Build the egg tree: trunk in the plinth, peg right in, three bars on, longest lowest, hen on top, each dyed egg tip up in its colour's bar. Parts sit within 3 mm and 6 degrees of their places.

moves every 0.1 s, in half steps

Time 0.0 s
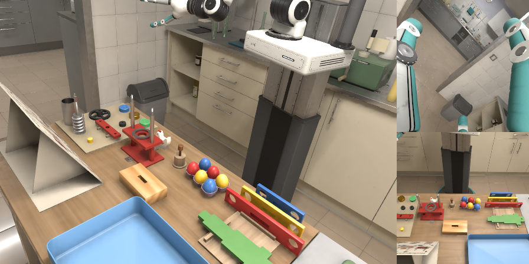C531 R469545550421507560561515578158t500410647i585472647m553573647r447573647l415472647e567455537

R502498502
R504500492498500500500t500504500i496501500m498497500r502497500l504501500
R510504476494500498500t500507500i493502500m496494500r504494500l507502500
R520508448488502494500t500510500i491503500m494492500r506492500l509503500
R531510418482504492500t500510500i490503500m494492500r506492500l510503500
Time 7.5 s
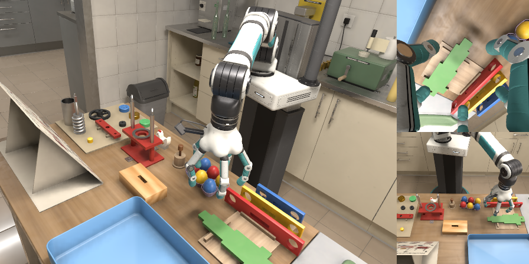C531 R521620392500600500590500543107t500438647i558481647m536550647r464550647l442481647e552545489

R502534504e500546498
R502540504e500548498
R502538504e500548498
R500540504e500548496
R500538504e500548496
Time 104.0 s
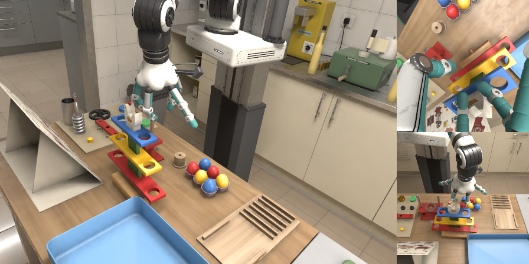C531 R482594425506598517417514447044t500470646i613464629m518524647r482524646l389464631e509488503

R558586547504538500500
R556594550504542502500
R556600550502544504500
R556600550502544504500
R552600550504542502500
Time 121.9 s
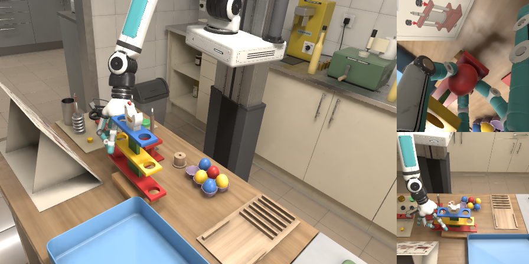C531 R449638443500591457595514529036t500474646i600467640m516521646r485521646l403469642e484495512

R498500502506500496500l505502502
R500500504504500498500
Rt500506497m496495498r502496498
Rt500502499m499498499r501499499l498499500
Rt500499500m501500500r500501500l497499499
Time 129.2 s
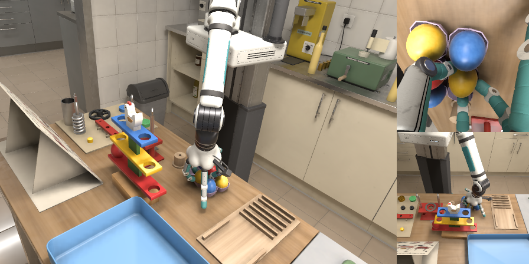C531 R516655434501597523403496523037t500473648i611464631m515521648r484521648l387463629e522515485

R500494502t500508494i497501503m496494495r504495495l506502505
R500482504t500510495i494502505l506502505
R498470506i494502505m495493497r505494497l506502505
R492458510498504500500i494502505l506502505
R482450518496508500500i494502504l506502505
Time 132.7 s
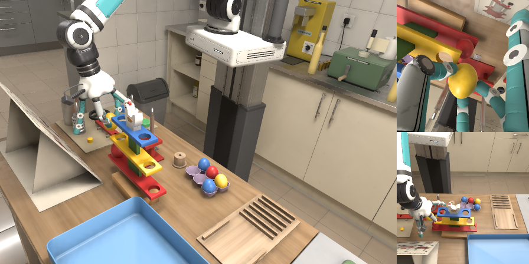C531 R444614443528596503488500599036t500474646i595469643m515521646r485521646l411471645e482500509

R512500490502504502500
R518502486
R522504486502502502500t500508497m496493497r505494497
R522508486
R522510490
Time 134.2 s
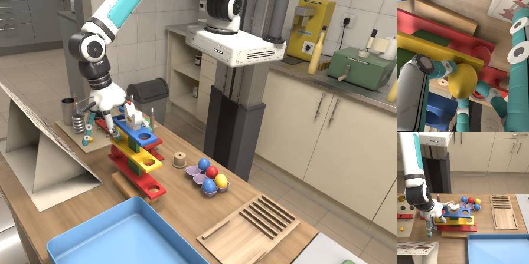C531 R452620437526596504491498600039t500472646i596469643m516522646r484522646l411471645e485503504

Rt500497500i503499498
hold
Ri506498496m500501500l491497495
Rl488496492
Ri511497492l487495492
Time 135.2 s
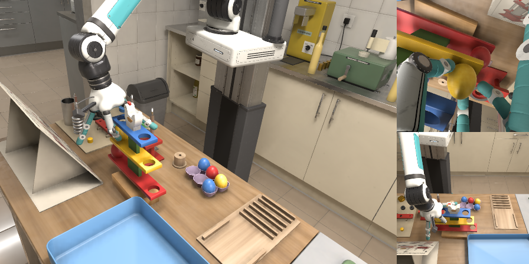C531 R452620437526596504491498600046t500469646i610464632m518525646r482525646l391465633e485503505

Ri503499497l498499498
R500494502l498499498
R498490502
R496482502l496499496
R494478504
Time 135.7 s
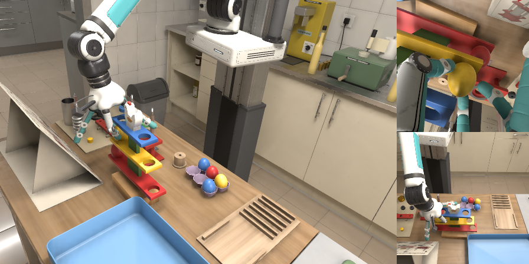C531 R452618437526596504491498600046t500469646i612463629m518525646r482525646l392465634e485503505

R492474502l497499498
R490474502l495498496
R486474500496496500500l496499496
R482476498492492500500l497499497
R480474496488488500500
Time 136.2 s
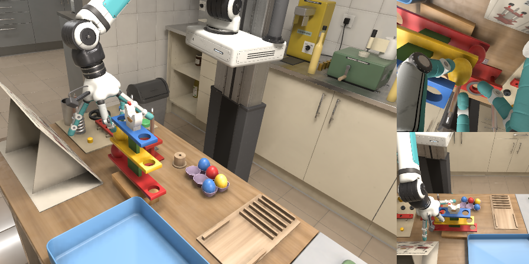C531 R448612436526597502488501599046t500469646i612463629m518525646r482525646l390464632e485501507

R478470496484482502500l496499496
R482460500478476504500
R488454504474472504500l497499497
R504450508470462508500l497499497
R522450514470454510500
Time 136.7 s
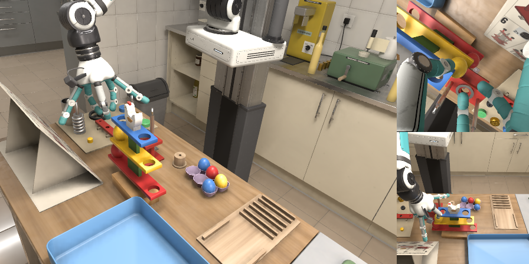C531 R445602436523597488464520591046t500469646i612463629m518525646r482525646l389464631e486491513

R540456518474448514500
R552464518478444516500
R560472513480442516500
R564480511484444516500
R562488507488448516500
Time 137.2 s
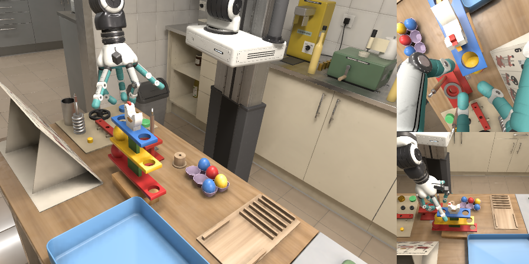C531 R458594438518596479421527556046t500469646i612463629m518525646r482525646l388464630e497477521

R558492503490452516500
R552498502492458514500
R548502502496462512500
R552508502498464510500
R558514501500462510500t500501500l499500499
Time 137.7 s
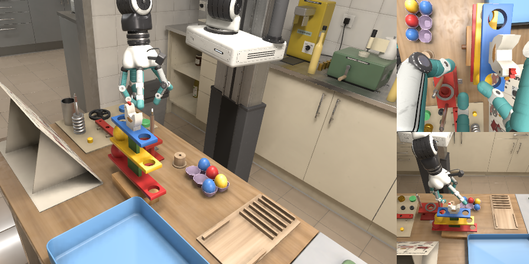C531 R473594438513597480403517519046t500469646i612463629m518525646r482525646l388464630e505473523

R570528503502460510500t500503499i499500501m498498499r501498499
R578540503504462508500t500501500i501500500m500499500r500499500
R586554507508466506500m500500501l497499497
R590566507512468504500m501501501
R592578509516472502500
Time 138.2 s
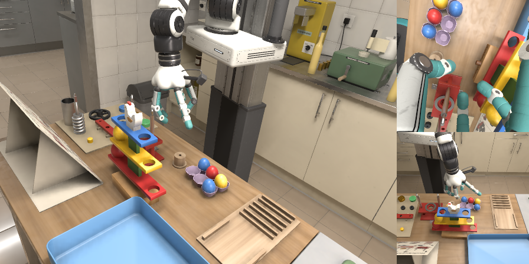C531 R491605438512599488401511489044t500470646i613464629m518524647r482524646l389464631e511475516

R590582509516478502500l498499498
R588586511516484500500
R584586511516486500500
R578586511516488500500
R568582511514492500500
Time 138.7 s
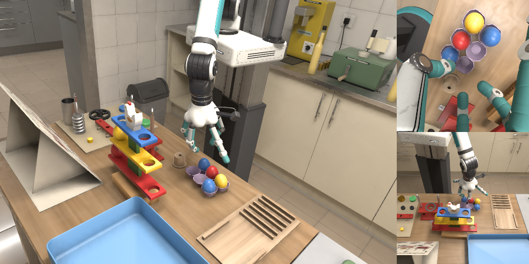C531 R517630441511599508405513472045t500470646i612464630m518525647r482524646l387463629e520489500

R550562512510496500500
R530540508506498500500
R514518506
R504504504
hold
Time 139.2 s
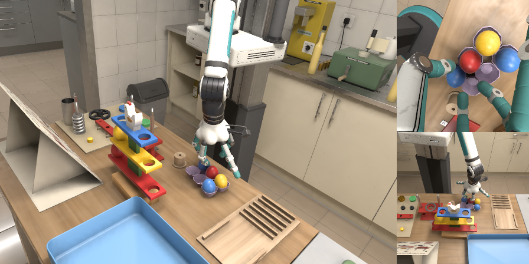C531 R525641442511598514405515471045t500470646i612464630m518525647r482524646l387463629e523497494

hold
R500506502
R502516500502500500500
R502528498504500502500
R502536496
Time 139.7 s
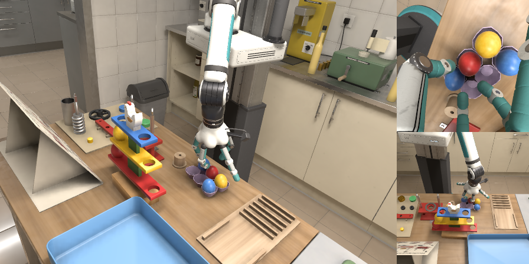C531 R525644442511598515405515471045t500470646i612464630m518525647r482524646l387463629e523500492

R502540496502500502500
R502538496502500504500
R504530500
R504522500502500502500t500501500m498498499r501499500
R502512500t500505500m496495499r503496500
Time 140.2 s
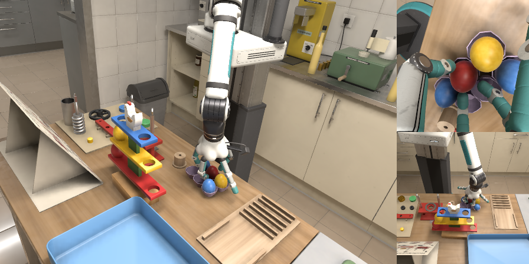C531 R525654441509598518405513472044t500470646i612464630m518525647r482524646l387463629e524508488

R500504502t500508500m494492499r505494500
Rt500510500m494491500r506492500
Rt500501499m500500499r500500499l501500501
R500498502t500505496i499500501m499498497r501498497l502501502
R500496502t500509494i496501504m497495495r503495495l506502505
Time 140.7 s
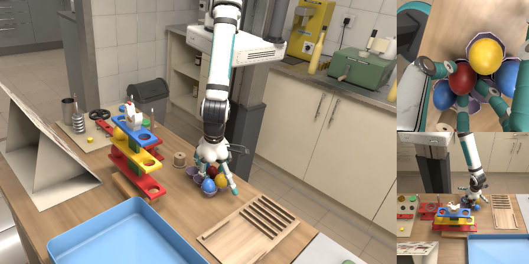C531 R525654440508598518405513472037t500473647i612464630m515521646r485521646l387463629e524509487

R500484502500498500500i493502506l507502506
R500474502500496500500i493502506m496494497l506502505
R500466498498486502500i494502505r504494498l506502505
R498462492498474504500i494502504l506502505
R496462484498458506500l506502504
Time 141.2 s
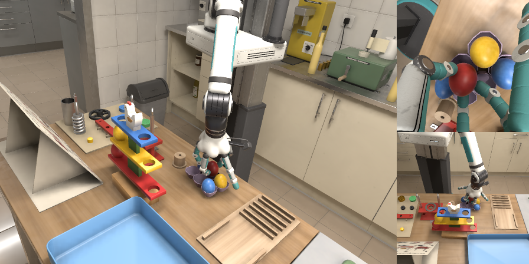C531 R525648439505598518408512462035t500474646i603467638m515521645r485521646l396466637e525505489

R492464476498446508500i497501502l506502504
R490464470498440510500i495502503l503501502
R490466468500436510500i494502504l505501503
R492468464502436512500
R490470462504436514500
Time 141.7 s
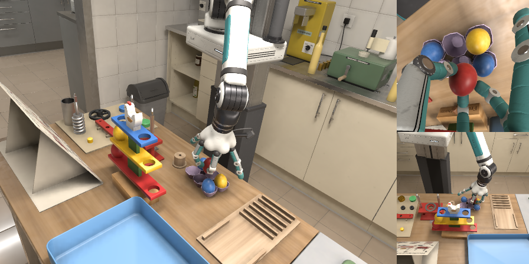C531 R522640432489598516437506422035t500474646i596469642m515521645r485521646l403468642e530503490

R490470462506436514500
R488472460508438514500
R486474460510438514500l501501501
R484474460512438514500
R480474458512442516500
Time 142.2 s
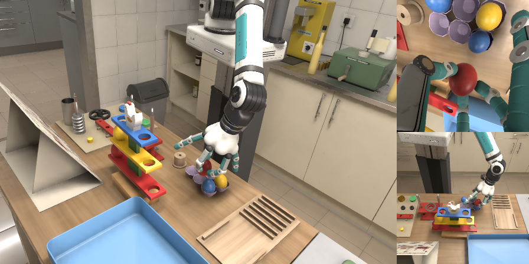C531 R517632419467594510497510401035t500474646i594470643m515521645r485521646l406469643e534505489

R478476458512446516500m496493497l499500499
R476480462512452514500
R470482464512458512500
R458486462510466510500l502500501
R448492462506474508500
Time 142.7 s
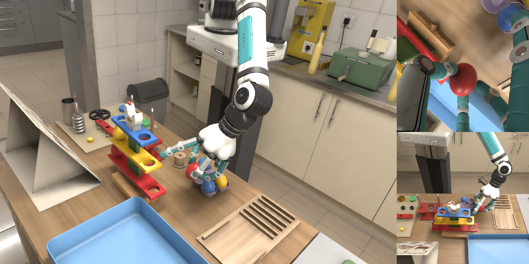C531 R510628409454589505534522409035t500474646i594470643m515520646r485521646l405469643e534510487

R438500465500486502500
R436506473496500498500
R446508482492512494500
R460510492490518492500
R474508498490518494500
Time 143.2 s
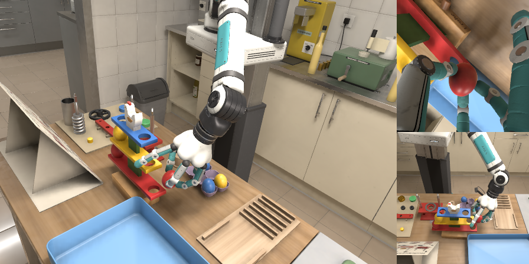C531 R494630400455589502537520409035t500474646i594470643m515520646r485521646l407470644e526517485

R488504502492512496500
R496500502496506498500
hold
hold
hold
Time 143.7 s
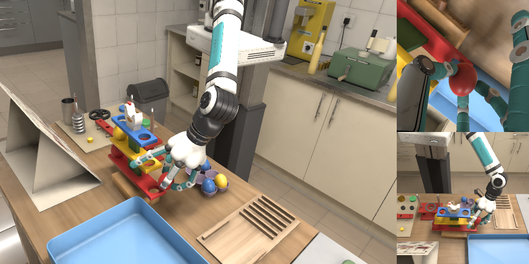C531 R492631400458591502530516406035t500474646i594470643m515520646r485521646l407470644e524517484

R496498504496504500500
R490502506494506500500
R484506508494508500500
R484506508496506498500
R486506508498504498500
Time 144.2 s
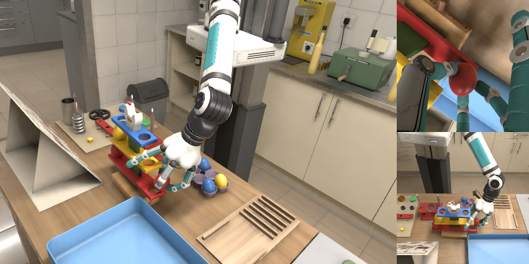C531 R488633401459591500525512404035t500474646i594470643m515520646r485521646l407470644e523517485

R486504508
R488506506
R490506504
R490506502
R490506502
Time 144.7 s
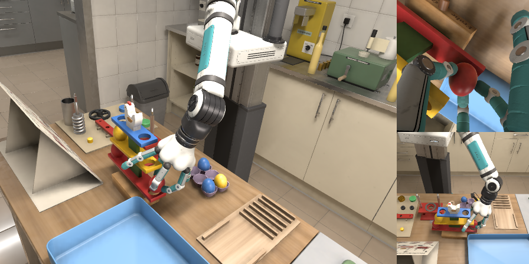C531 R485635401459591501525512404035t500474646i594470643m515520646r485521646l407470644e521519484

R492508500
R494510498
R496508500
R498504502t500506498m497495498r503495498
Rt500502499m499498499r501498499
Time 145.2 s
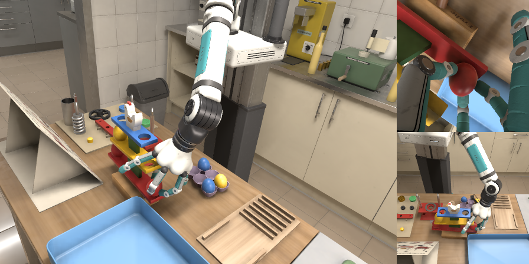C531 R484637401459591501525512404035t500474646i594470643m515520646r485521646l407470644e520521484

Rt500499500m500501500r500501500
hold
Rt500499500m501501500r499501500
Rt500499500r499501500
Rt500498500m502501500r499501500
Rm501501500
Rt500499500
Ri508497494m501501500r499501500l491497494
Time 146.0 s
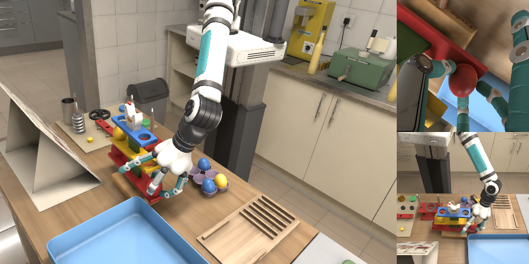C531 R484638401459591501525512404041t500471646i594470643m517523646r484523646l407470644e520522484

Rt500499500i513496491m501501500l486496490
Ri514495490r499502500l484495489
Ri511496491m501501500r499501500l488496491
Ri507498494m501501501l492498494
hold
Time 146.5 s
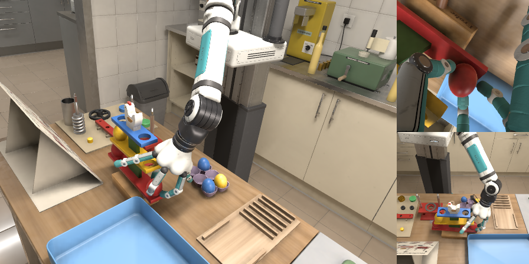C531 R484638401459591501525512404044t500470646i609465633m518524646r483524646l389464631e520521484

R502498502500500502500t500499500m501502500r499501500l498499498
R502498502500504510500i504499496m500501500
R506498502502508520500
R508498502502512530500i503499497l499500499
R508500500500514536500i503499497
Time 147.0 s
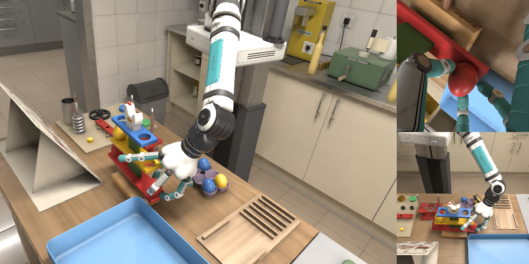C531 R485638401444583505516517403046t500469646i611464631m518525646r482525646l388463630e524526482

R504500502498510528500
R502498502498506516500t500501500i502499498m499499500r500499500
R500496504498502508500t500504500m497496500r503496500
R502498504t500508500m495493500r505494500
Rt500510500m494491500r506492500
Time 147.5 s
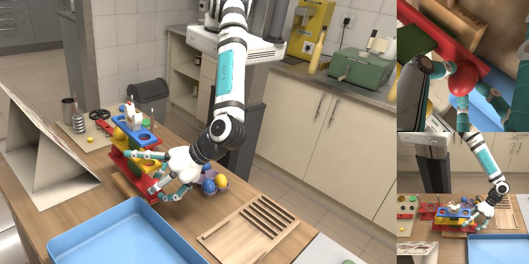C531 R485638400436576507510517402038t500473647i611464631m516522647r484522647l387463629e528532481

Rt500502500m500499500r500500499
Rt500502498i500500499m499498498r501498498l502501502
Rt500506495i497501503m497496495r503496496l506502505
Rt500508495i494502505m496495496r504495497
Rt500508496i494502505m496494497r504494497l506502505
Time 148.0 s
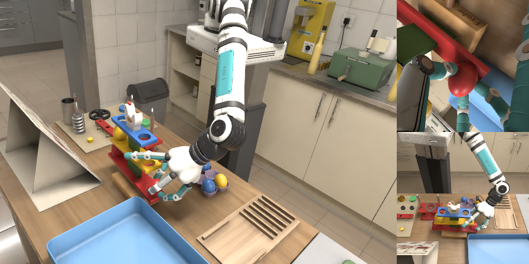C531 R485638400436576507510517402036t500474645i607465635m515521645r485522646l392465633e528532481

Ri494502505l506502505
R500496504500500498500i494502505l506502505
R498494504498500490500m497495498l506502504
R494494504494500482500l506502504
R492492506492500472500l507502504
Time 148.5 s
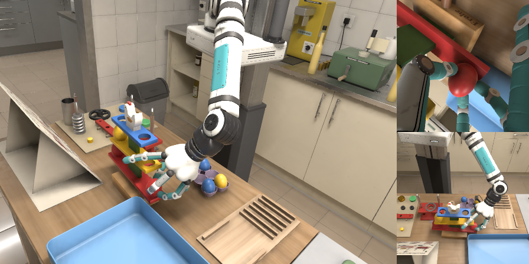C531 R484638400443582505512514402036t500474645i600468640m515521646r485522646l401468640e526529482

R492492506492500468500l507502504
R494494506494502472500l507502504
R496496504494500482500l506502503
R498498504496500490500
Rt500505498m498496498r503495498
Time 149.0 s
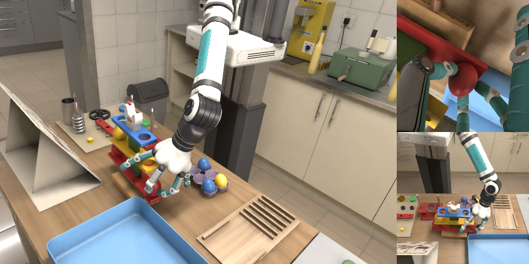C531 R483637401459591500513506401036t500474645i600468640m515521646r485522646l409471644e520521484

Rt500502499m499499499r501498499l499500500
Rt500499500m500501500r500501500l497499499
hold
Rt500499500m501501500r499501500
Rt500499500
Rt500498500m501501500r499501500
Rm501501500r499501500
Rt500499500
Ri502499499m501501500l498499499
Rt500499500i507498495m502502500r499501500l490497493
Rt500498501i506498495l488496492
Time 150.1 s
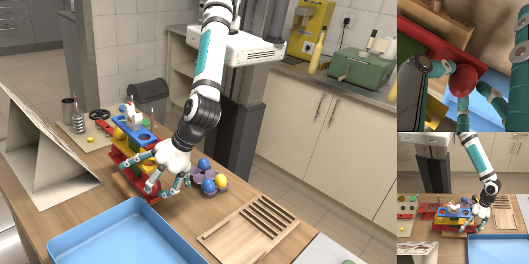C531 R483637401459591501513507401042t500471646i601467639m516523646r483524646l405469643e520521484

Rm502502501l488496491
R502496502502500502500i509497492l489496492
R502498500506500508500l492497494
R502500500510500512500i509497492r499501501
R502498500512500512500
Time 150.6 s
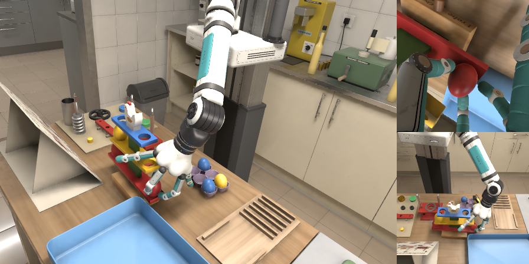C531 R483638401456590503513510401046t500469647i608465634m519526647r482525646l388464630e521525483

R502498500510500512500l499500499
hold
Ri504499496
hold
Rt500502500i503499497m499498500r501498500
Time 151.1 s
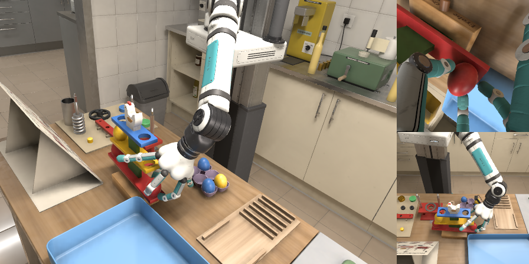C531 R483638400450586509512517402047t500469647i610464632m519526647r481526647l389464631e523529482

Rt500505500m497495500r503495500
Rt500508500m495493500r505492500
Rt500510500m493491500r507491500
Rt500501499m499499499r501499499
Rt500504497i501500499m498497497r502497497l501500500
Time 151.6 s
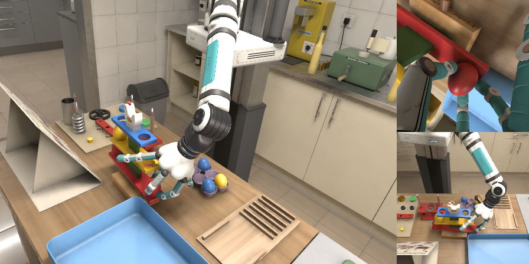C531 R484637400450586509512517402037t500473648i610464632m516522648r484521649l389464631e523529482

Rt500508495i498501502m496494495r504494495l504501503
Ri494502505l506502505
R502496502t500509496i494502505m495493497r505494497l505502504
Ri494502505l503501503
Rt500509496i495501504l502501501
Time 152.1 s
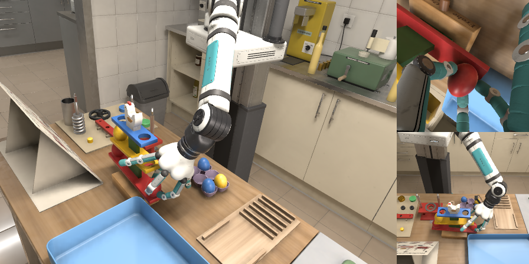C531 R484638400450586509512517402037t500474646i603467638m515521647r485521646l399467639e523529482

R498496506496500494500l501500500
R496494506492500488500l502501501
R496494506492500486500l505502503
R498496506492500488500t500507498m497495498r503495498
Rt500502499m499498499r501498499l501500500
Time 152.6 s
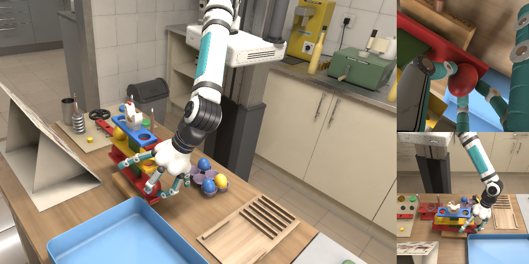C531 R483637401458591503513509401037t500474647i601467639m516521647r484521647l404469642e520524483

Rt500499500m500501500r500501500l497499498
Rr500501500
Rt500499500m500501500r499501500
Rm501501500
Rt500497500m502502500r498502500
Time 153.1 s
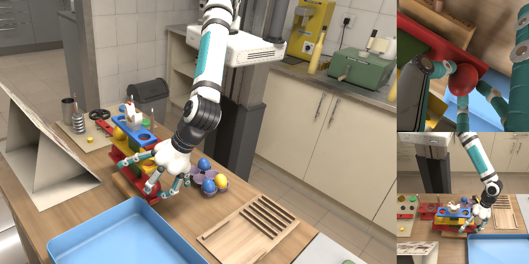C531 R483637401458591503513509401041t500472647i601467639m517523647r483523647l401468640e520523483

hold
Ri502499498m502502500r498502500l497499498
Ri507498495l492497494
Rl490497492
Ri509497493r500501500l491497492
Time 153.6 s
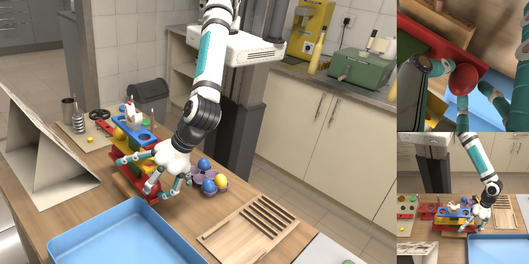C531 R483637401458591503513509401046t500469647i606465635m519525647r481525647l393465634e520523483

Ri507498494l493498494
hold
Ri503499497
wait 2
R506496502i502499498l499500500
R510494502
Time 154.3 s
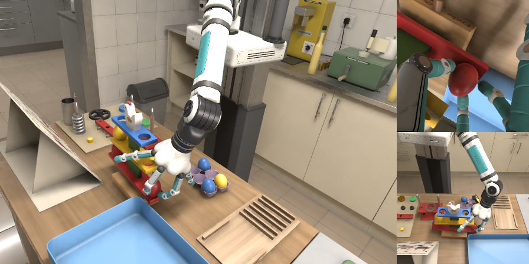C531 R483637400458591503513509401047t500469647i611464631m519525647r482526647l387464629e520523483

R518490500
R526488500i501500499
R528488498500498500500
R526490498500494500500
R520492498502492500500
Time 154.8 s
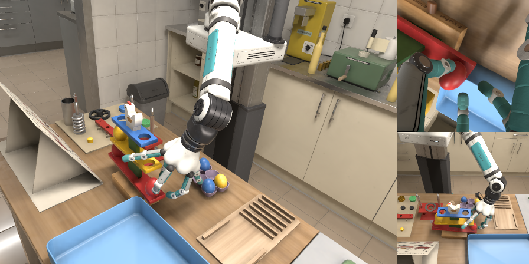C531 R489635399458591502515509402047t500469647i611464631m519525647r482526647l387464629e523522483

R516494498504488502500i502499498
R512494500506486502500
R510494500506484502500
R510492500506482502500i501500499
R512492500506480502500
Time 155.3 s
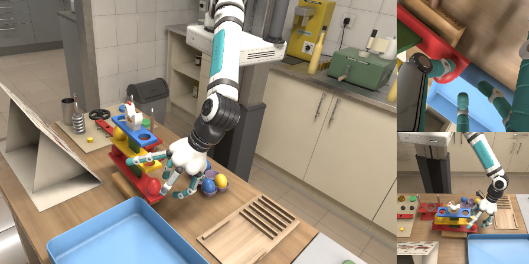C531 R492634398457590502526514405047t500469647i613463629m519525647r482526647l387464629e525521483

R516492502508476504500
R522492504510472504500
R538486512508468502500i502499498
R552482522506468500500
R564482539502480494500
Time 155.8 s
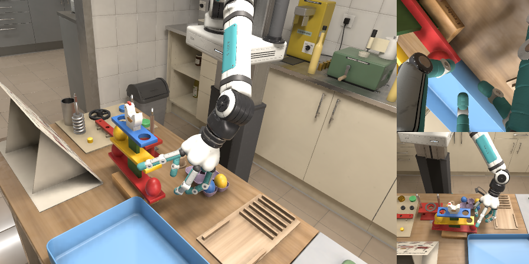C531 R501632400455589496551522417047t500469647i612463630m519525647r482526647l387464629e530515485

R568484551496496488500i501500499
R558490555490514484500
R546498554488528478500m499499500r500499500
R532508552486538474500
R522514550486544472500
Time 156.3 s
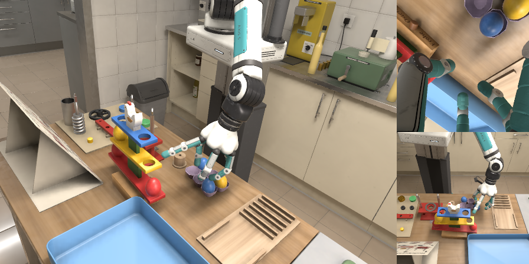C531 R515630411467594493544509411046t500469647i613463629m519525647r482525647l387464629e533501491

R516520548486550470500
R512522544486552468500
R508528542490552470500
R504530536492550474500
R502528528494538480500
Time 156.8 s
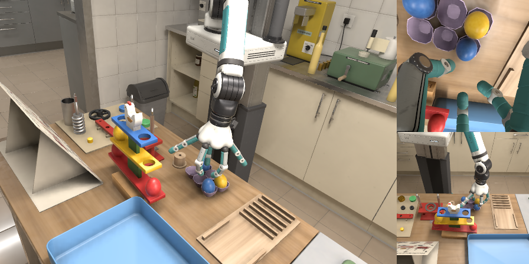C531 R519638423490599491494490401046t500469647i613463629m518524647r482525647l387464629e528497494

R502520518496524486500
R502508510498512494500
hold
hold
hold
